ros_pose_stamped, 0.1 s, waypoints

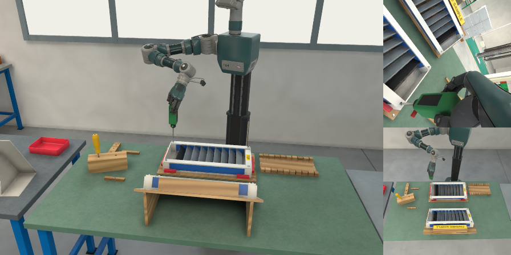R 466 -155 259, 12 -37 -92, 93 38 -3, 35, tips 19 21 124, 24 72 125, 7 71 124, -10 42 56, -21 38 54. Base. Camera 1824 705 926, -79 -44 -43, -49 87 0
pose: {position: {x: 0.4657, y: -0.1554, z: 0.2594}, orientation: {x: 0.545, y: 0.815, z: -0.122, w: 0.153}}
gripper: {position: 0.0355}
thumb: {thumb_x: 0.0185, thumb_y: 0.0211, thumb_z: 0.1241}
index: {index_x: 0.0237, index_y: 0.0720, index_z: 0.1254}
middle: {middle_x: 0.0066, middle_y: 0.0713, middle_z: 0.1242}
ring: {ring_x: -0.0099, ring_y: 0.0422, ring_z: 0.0563}
little: {little_x: -0.0212, little_y: 0.0378, little_z: 0.0544}
base: {forward: 0.0000, left: 0.0000, turn_left: 0.000}

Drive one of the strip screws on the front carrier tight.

pose: {position: {x: 0.4648, y: -0.1570, z: 0.2532}, orientation: {x: 0.545, y: 0.815, z: -0.125, w: 0.150}}
gripper: {position: 0.0205}
thumb: {thumb_x: 0.0228, thumb_y: 0.0608, thumb_z: 0.1088}
index: {index_x: 0.0213, index_y: 0.0511, index_z: 0.1194}
middle: {middle_x: 0.0058, middle_y: 0.0553, middle_z: 0.1182}
ring: {ring_x: -0.0104, ring_y: 0.0416, ring_z: 0.0567}
little: {little_x: -0.0213, little_y: 0.0379, little_z: 0.0548}
base: {forward: 0.0000, left: -0.0001, turn_left: 0.000}
